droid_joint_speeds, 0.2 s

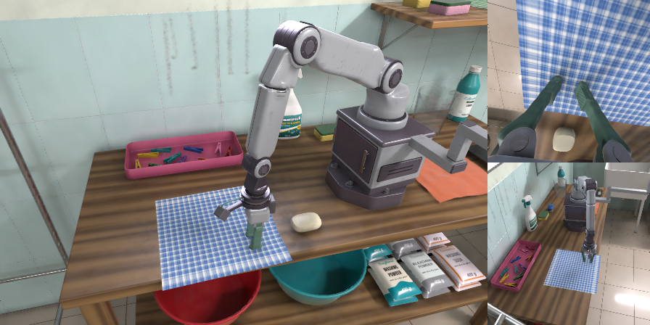R joints -15 63 103 -1 13 23, 398 103 16, 1 0 -100, -13 -99 0, 25. Camera 607 623 622, -27 -78 -57, -94 33 0

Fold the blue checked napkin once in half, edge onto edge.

[-0.05, -0.02, 0.09, 0.03, -0.06, 0.04, 0.75]
